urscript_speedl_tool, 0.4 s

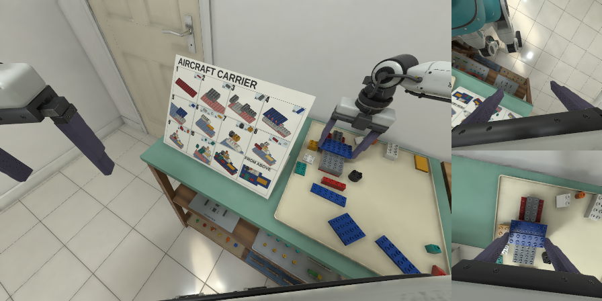R 369 449 384, 0 100 0, 88 0 -47, 95. L -274 253 169, 0 100 0, -100 0 -9, 128. Base. Camera 497, 0 77 64, 100 0 0

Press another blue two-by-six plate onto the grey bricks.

speedl(in_tool([0.000, 0.000, 0.046, 0.00, 0.00, 0.00]), a=5) # right
rq_move(88) # right
speedl(in_tool([0.000, 0.000, 0.000, 0.00, 0.00, 0.00]), a=5) # left
rq_move(0) # left
set_base([0.000, 0.000, 0.000])
